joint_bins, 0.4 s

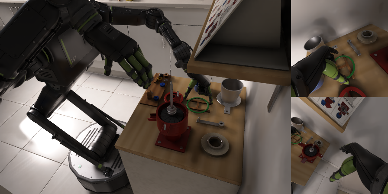R joints 116 54 -75 105 -95 97 -130, 467 -241 393, 0 0 -100, 100 0 0, 96, tips 15 -12 123, 21 106 124, 4 106 125, -13 107 122, -28 104 102. L joints 75 34 -90 83 56 -43 67, 607 85 43, -1 -36 -93, -100 3 0, 71, tips 16 12 123, 15 -106 123, 6 -43 74, -10 -40 66, -21 -39 59. Torso joints 340. Base. Camera 687 -588 686, -34 66 -68, 92 37 -10

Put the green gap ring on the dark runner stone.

128 128 128 128 128 128 128 255 128 128 128 128 128 128 128 128 128 128 128 128 128 128 128 127 128 129 129 121 127 138 189 128 128 128 128 128 128 128 128 128 128 128 128 128 128 128 128 128 128 128
